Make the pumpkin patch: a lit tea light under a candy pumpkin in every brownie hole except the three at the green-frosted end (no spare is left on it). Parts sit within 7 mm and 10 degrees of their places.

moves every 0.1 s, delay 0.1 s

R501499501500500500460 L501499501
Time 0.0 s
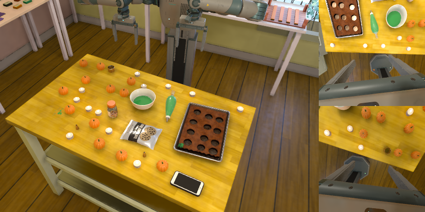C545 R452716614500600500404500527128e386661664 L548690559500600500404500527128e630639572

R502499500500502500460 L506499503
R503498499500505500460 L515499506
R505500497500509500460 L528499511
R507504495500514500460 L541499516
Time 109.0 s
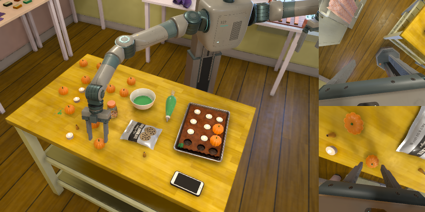C545 R431759447496597475598500482070e461681544 L713690561500600500405500468128e768648621

R501516501500501501500
R501508501
hold
R501500502500500500500
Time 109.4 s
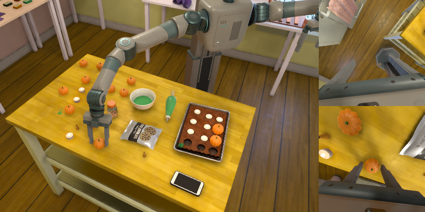C545 R431764447495597475598500481070e462682543 L713690561500600500405500468128e768648621

R501498502500500500482
hold
R501498501
hold
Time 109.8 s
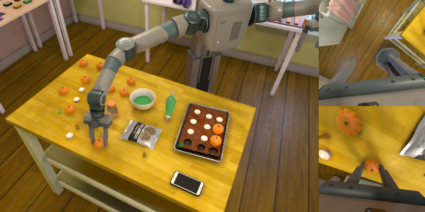C545 R431765447495597475598500481057e462682543 L713690561500600500405500468128e768648621

R501497501
R502490501500499500500
R506481502500498500500
R517472503500494500500
R530467504500490500500
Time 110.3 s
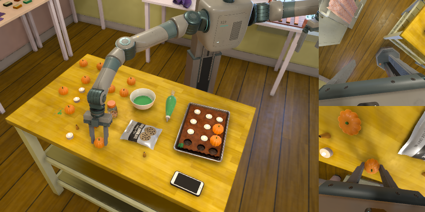C545 R432761447495597475598500483057e461682543 L713690561500600500405500468128e768648621

R546467505500485500500
R558470505500482500500
R565475506500479499500
R569480506500478499500
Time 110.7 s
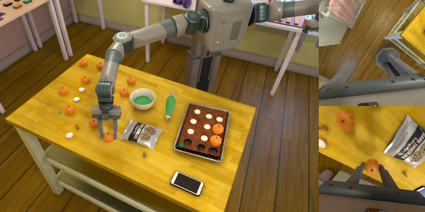C545 R447751448499597474600501500057e458678549 L713690561500600500405500468128e768648621

R570484506500477499500
R572487506500477499500
R572489506500477499500
R572491507500477499500
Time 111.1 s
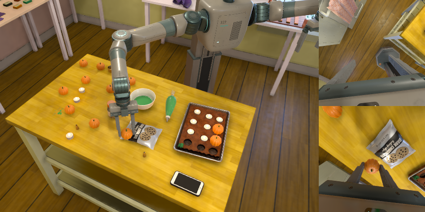C545 R470746449506597475597501525057e456676551 L713690561500600500405500468128e768648621

R572492507501476499500
R572493507501476500500
R572494507500476500500e511503480
R572496507500477500500e513502478
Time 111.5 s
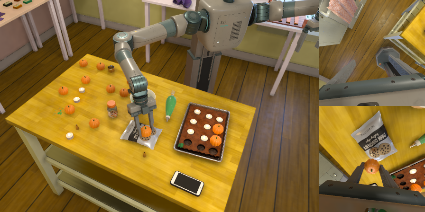C545 R494744452512597478586501551057e458677548 L713690561500600500405500468128e768648621

R572497507500477499500
R571498507500477499500
R571499507500477499500
R571500507500477500500
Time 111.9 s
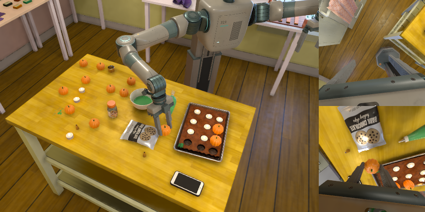C545 R518744453518597482570501572057e463678541 L714690561500600500405500468128e768648621

R571501506500477500500
R571502506500476500500
R571504507500477500500e532507465
R569506507500477499500
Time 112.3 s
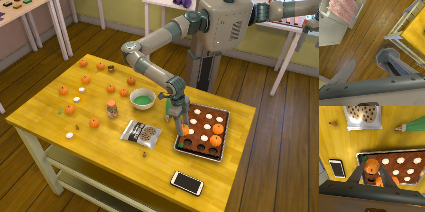C545 R541745455522597487548501588057e471681531 L714690561500600500405500468128e768648621

R564508506500479499500
R557510506500481499500
R544512505500486500500
R530513504500490500500
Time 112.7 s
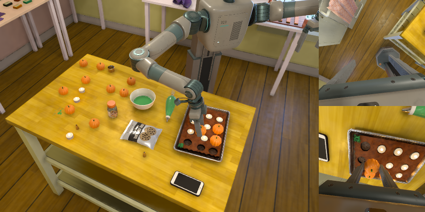C545 R562748457525597493526500597057e481684521 L714690561500600500405500468128e768648621

R516510502
hold
hold
hold
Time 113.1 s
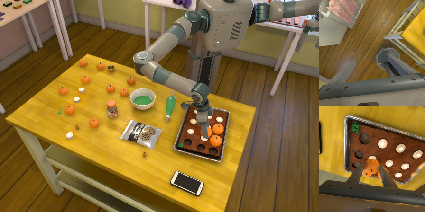C545 R568751458525597495519500598057e486686517 L714690561500600500405500468128e768648621

hold
hold
R499508502
R497517502
R497522502
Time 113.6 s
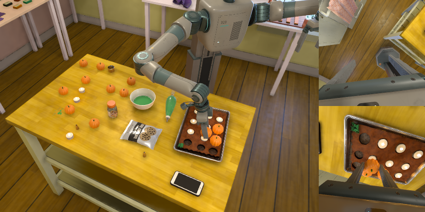C545 R568753458525597495519500598057e486686517 L714690561500600500405500468128e768648622

R498520501
R499515501
R500509501
R500504501
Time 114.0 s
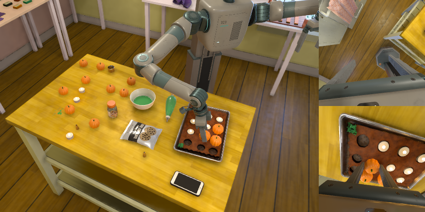C545 R567759458525597495519500598057e486689517 L714690561500600500405500468128e768648622

R500502501500500500510
R500500501500500500509
hold
hold
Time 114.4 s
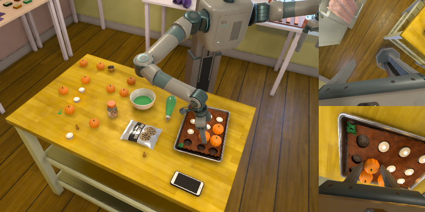C545 R567760458525597495519500598066e486690517 L714690561500600500405500468128e768648621

R500498501
R500490502
R498481501
R491471500
R480465499500500501505
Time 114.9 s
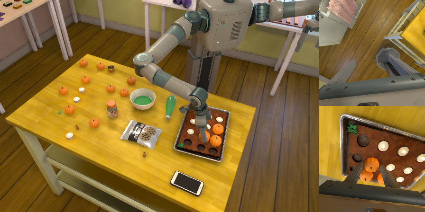C545 R567757458525597495519500598066e486689517 L714690561500600500405500468128e768648621

R463467498500500502500
R448472497500500503500
R437480497501500503500e476486520
R433485497501500503500e477486520
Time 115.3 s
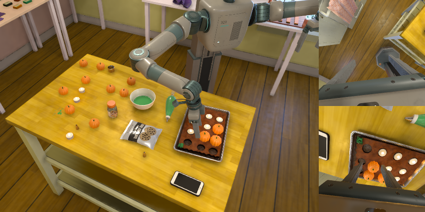C545 R555747457523597495519501598071e481684521 L714690561500600500405500468128e768648621

R431488498501500503500
R431490500501500503500
R431491502501500504500
R431492503501500504500
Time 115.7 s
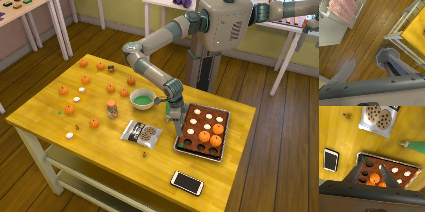C545 R532743456520598496519500598071e473680529 L714690561500600500405500468128e768648621

R431493505500500504500
R431494506500500504500
R431495508500500504500
R431496509501500504500
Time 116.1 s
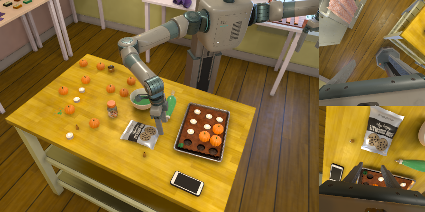C545 R506741457516599497519500598071e464677539 L713690561500600500405500468128e768648621

R431497511501500504500
R432498513501500504500
R432499515501500504500
R433500516500500504500
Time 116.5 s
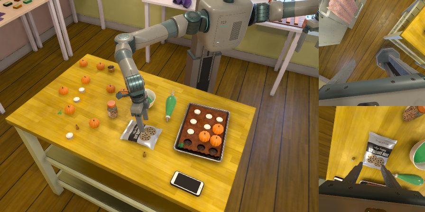C545 R485740460512599498519500598071e461676544 L713690561500600500405500468128e768648621

R433500517500500504500
R433501519500500504500
R434502521501500504500
R434503522501500504500
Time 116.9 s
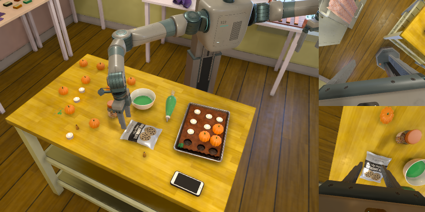C545 R463741465508600498519500598071e457675551 L713690561500600500405500468128e768648621

R435504523501500504500
R436506524500500504500
R436509526500500504500
R438511527500500504500
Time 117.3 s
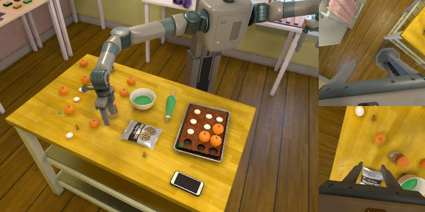C545 R441743472505600499519500598071e454674556 L713690561500600500405500468128e768648621

R444514526501500504500
R451517524
R465519517
R478518512500501502500
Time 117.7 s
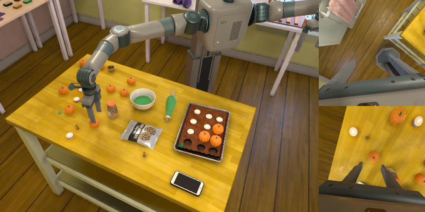C545 R422749480502600500519500598071e453674559 L713690561500600500405500468128e768648621

R489512506
R496506504
hold
hold
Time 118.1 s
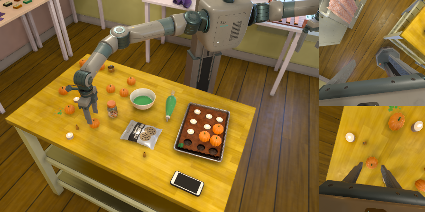C545 R418753482500600500520500598071e453674559 L713690561500600500405500468128e768648621

hold
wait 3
R502498501
hold
hold
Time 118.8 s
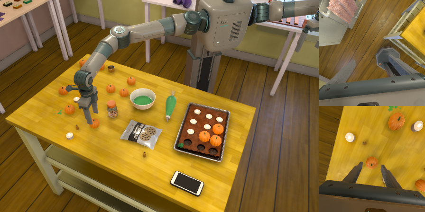C545 R418753482500600500520500598071e453674559 L713690561500600500405500468128e768648621

hold
R501508502
R500518502
R500526501
R500528501
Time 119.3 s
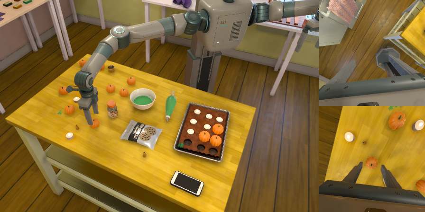C545 R418755482500600500520500598071e453675559 L713690561500600500405500468128e768648621

R501524501
R501517501
hold
hold
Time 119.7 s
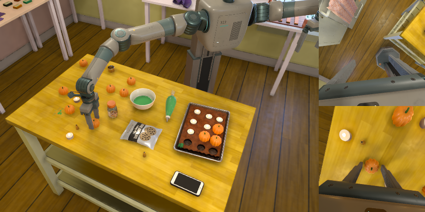C545 R418764482500600500520500598071e454677557 L713690561500600500405500468128e768648621

hold
R501499502500499500482
hold
hold
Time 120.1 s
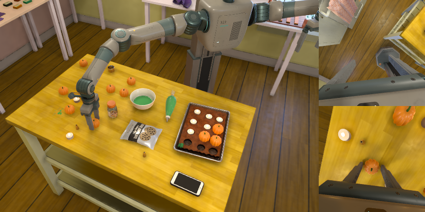C545 R418765482500600500520500598056e454677557 L713690561500600500405500468128e768648621

hold
R500497501500500500497
R501490501
R503480500
R510467498
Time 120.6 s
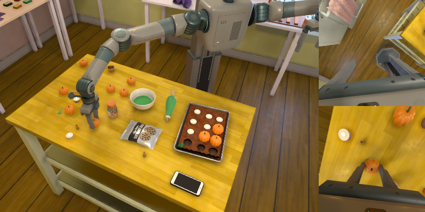C545 R418765482500600500519500598055e454677557 L713690561500600500405500468128e768648621

R519457496
R533453492
R546455489
R557463486
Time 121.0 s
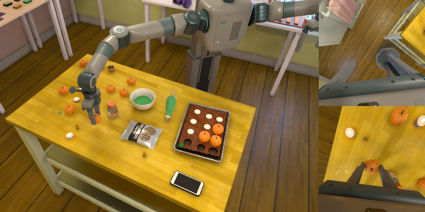C545 R423753480500600500519500598055e452674560 L713690561500600500405500468128e768648621

R562469485
R566476486
R568481487
R570485488
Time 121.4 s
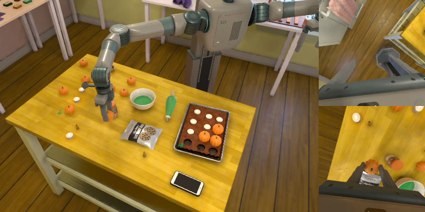C545 R443742475500600500519500598055e452673560 L713690561500600500405500468128e768648621

R572488489
R572491491e509502480 Le500500500
R572493492
R573495494
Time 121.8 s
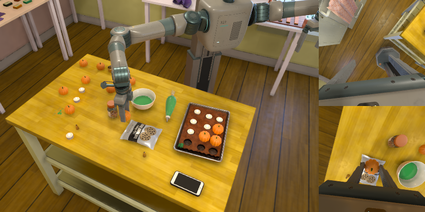C545 R466738471499600500519500598055e454674555 L713690561500600500405500468128e768648621

R574497496
R573499498
R573500499
R573501500
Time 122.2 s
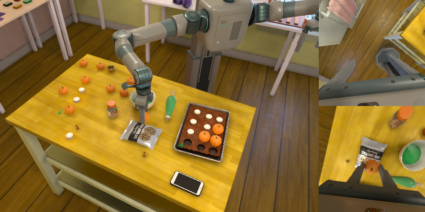C545 R490737469499600500519500598055e458675548 L713690561500600500405500468128e768648621

R573503502
R572504503e524505466
R572505505
R572506507
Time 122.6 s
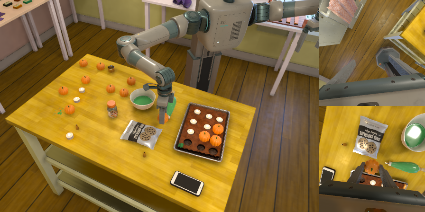C545 R515738469500600500519500598055e465677538 L714690561500600500405500468128e768648621

R572507508
R571509510
R570510511
R570512513e539509465
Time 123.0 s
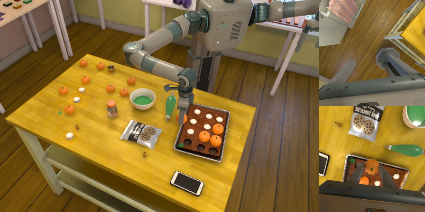C545 R539741471500600500519500598055e474680527 L714690561500600500405500468128e768648621

R569514514
R563515514
R556516513
R542517511
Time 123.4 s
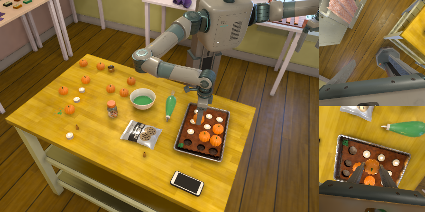C545 R562746475499600500519500598055e487683516 L714690561500600500405500468128e768648621

R529516508
R516511505
hold
R502501502
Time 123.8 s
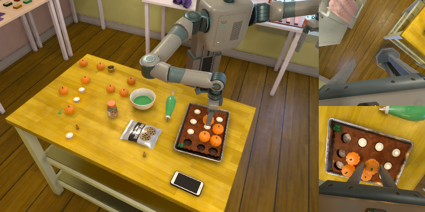C545 R573751478500600500519500598055e495687511 L714690561500600500405500468128e768648622

hold
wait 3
R499499501
R498499501
hold
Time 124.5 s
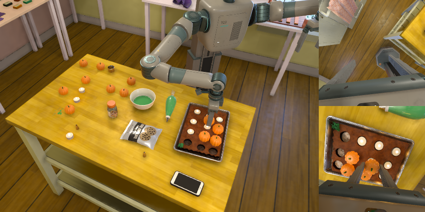C545 R574752478500600500519500598055e495687511 L714690561500600500405500468128e768648622

hold
R499499501
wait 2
R499509500
R499519499
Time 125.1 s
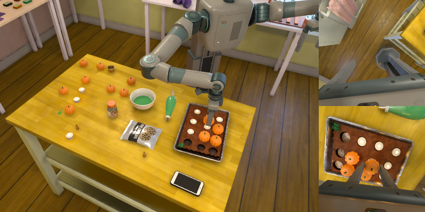C545 R574752478500600500519500598055e495687511 L714690561500600500405500468128e768648622

R499524500
R499521500
R499515501
R500509501
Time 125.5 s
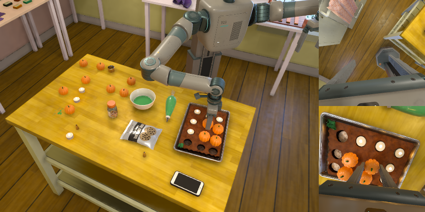C545 R573759478500600500519500598055e495690511 L714690561500600500405500468128e768648622

hold
R500502501499500500509
hold
hold
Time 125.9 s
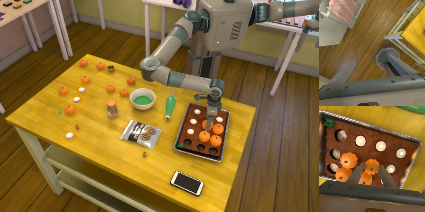C545 R574761478500600500519500598064e495691512 L714690561500600500405500468128e768648622

hold
R499497501
R499490501
R498481501
R492470501500498500500
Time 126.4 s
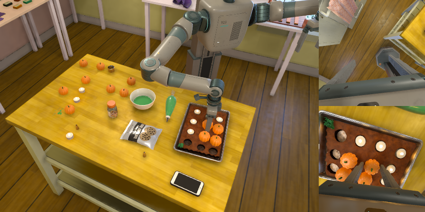C545 R573760478500600499519501598064e495691512 L714690561500600500405500468128e768648622

R483463501500495500506
R467462502500490500500
R453465502500486500500
R441472503501482500500e460480529
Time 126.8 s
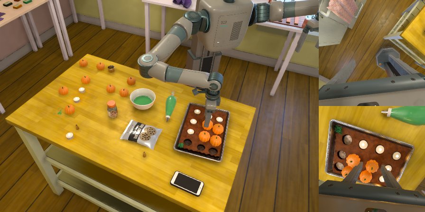C545 R569750478500600499514501599070e491686513 L714690561500600500405500468128e768648622

R436478503501480500500
R434483503500479500500
R434488503500480501500
R438494502500481501500
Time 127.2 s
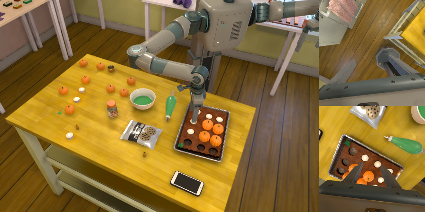C545 R549742478501600500492500600070e477680524 L714690561500600500405500468128e768648622

R444500502500483501500
R458507502500487500500
R471511502500491500500
R485509502
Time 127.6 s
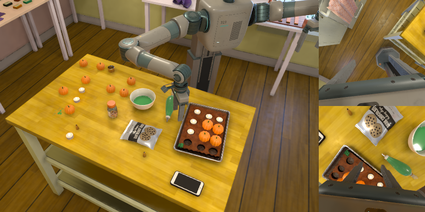C545 R530741479500600500472500596070e466678536 L714690561500600500405500468128e768648621

R494505501
hold
hold
hold
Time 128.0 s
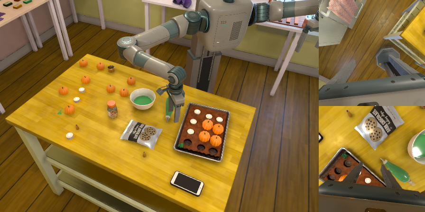C545 R526744479500600500468500595070e465678538 L714690561500600500405500468128e768648621

hold
hold
hold
R501499501
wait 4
B499500492
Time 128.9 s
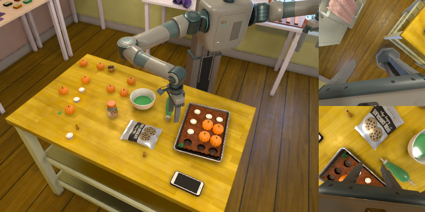C545 R526744479500600500469500595070e465678538 L714690561500600500405500468128e768648621

B498499479
B496498464
B494496452
B493496441
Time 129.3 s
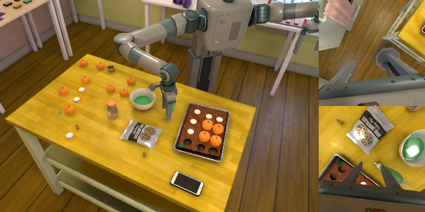C545 R510744488500600500478500598070e454678553 L705690552500600500403500477128e764648607

B493496433
B492496428
B492495427
B492496429
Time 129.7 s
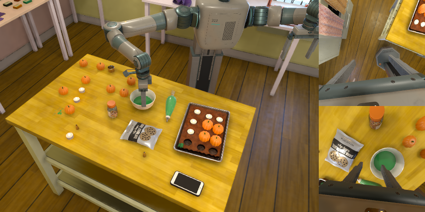C545 R481744510500600500496500600070e441678579 L685690537500600500400500496128e755648584

B493496435
B493496443
B495497453
B496498466
